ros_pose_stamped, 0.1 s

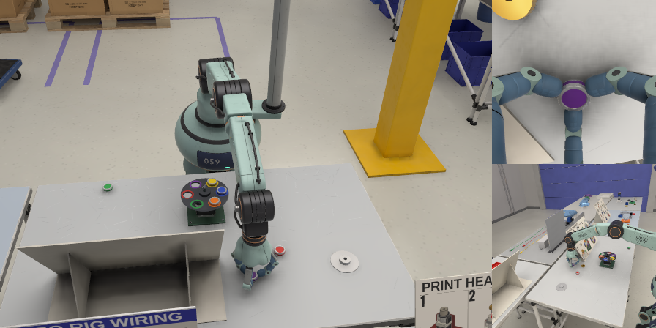R 658 112 4, 0 -1 -100, 70 72 0, 25, tips 0 -21 131, 18 10 132, -18 10 132. Base. Camera 1454 64 990, -79 2 -61, 1 100 2
pose: {position: {x: 0.6579, y: 0.1124, z: 0.0038}, orientation: {x: 0.376, y: 0.927, z: -0.003, w: 0.001}}
gripper: {position: 0.0250}
thumb: {thumb_x: 0.0000, thumb_y: -0.0205, thumb_z: 0.1314}
index: {index_x: 0.0182, index_y: 0.0096, index_z: 0.1317}
middle: {middle_x: -0.0180, middle_y: 0.0097, middle_z: 0.1319}
base: {forward: 0.0000, left: 0.0000, turn_left: 0.000}

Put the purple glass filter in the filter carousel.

pose: {position: {x: 0.6580, y: 0.1124, z: 0.0039}, orientation: {x: 0.376, y: 0.927, z: -0.003, w: 0.001}}
gripper: {position: 0.0104}
thumb: {thumb_x: 0.0000, thumb_y: -0.0165, thumb_z: 0.1292}
index: {index_x: 0.0108, index_y: 0.0058, index_z: 0.1275}
middle: {middle_x: -0.0106, middle_y: 0.0057, middle_z: 0.1276}
base: {forward: -0.0002, left: 0.0001, turn_left: 0.000}
